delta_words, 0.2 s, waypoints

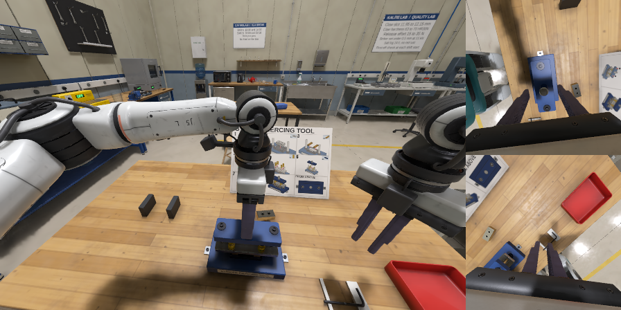R 282 322 191, 0 100 1, 51 1 -86, 20. L 34 327 250, 0 100 -1, 9 1 100, 74. Base. Camera 500, 0 51 86, 100 0 0

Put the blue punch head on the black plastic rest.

R right 29 up 1 near 9 cw 19 L right 3 down 12 away 1 tipaway 0 B500500500
